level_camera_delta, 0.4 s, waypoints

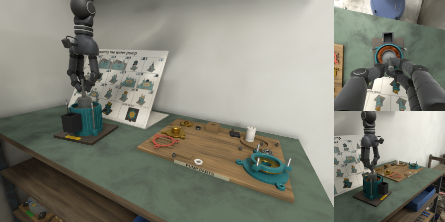R -301 115 626, -5 100 -5, -93 -3 37, 0, tips 0 -10 176, 15 14 180, -15 2 174. Base. Camera 303, 1 30 95, 100 -4 0

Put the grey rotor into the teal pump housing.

R500508499502500499501t500514494i500478490m500496498 B500500500
